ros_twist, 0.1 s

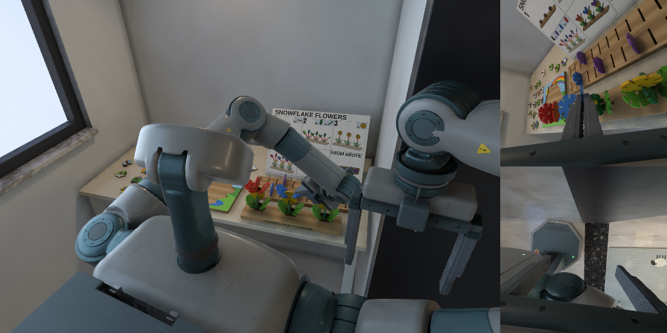R 185 -278 421, 0 0 -100, 0 -100 0, 128. L 663 35 146, 49 66 -57, 11 -70 -71, 3. Base. Camera -216 -247 845, 74 40 -54, 44 -89 -5

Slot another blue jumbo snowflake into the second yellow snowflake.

right_twist: {linear: {x: 0.000, y: 0.000, z: 0.000}, angular: {x: 0.00, y: 0.00, z: 0.00}}
right_gripper: {position: 0.128}
left_twist: {linear: {x: 0.000, y: 0.004, z: -0.002}, angular: {x: 0.00, y: 0.00, z: 0.00}}
left_gripper: {position: 0.000}
cmd_vel: {linear: {x: 0.000, y: 0.000}, angular: {z: 0.00}}
